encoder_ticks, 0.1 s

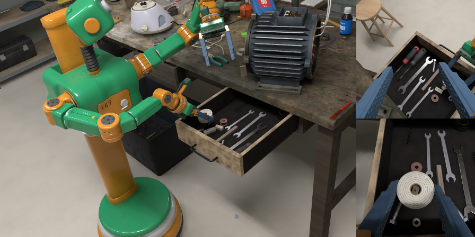R joints 83 -16 -87 76 -103 50 8, 304 259 93, 5 69 -72, 100 -8 0, 57. L joints -45 100 100 84 -68 106 -30, 353 323 311, 55 -36 -75, -68 -71 -16, 75. Torso joints 528. Camera 1176 -465 932, -66 46 -59, 65 74 -16
2998,1870,1057,2917,877,2613,2144,57,1536,3182,3189,3005,1270,3255,1712,75,528

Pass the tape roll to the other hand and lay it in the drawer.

2946,1837,1012,2859,844,2568,2123,47,1536,3182,3189,3005,1270,3255,1713,75,528
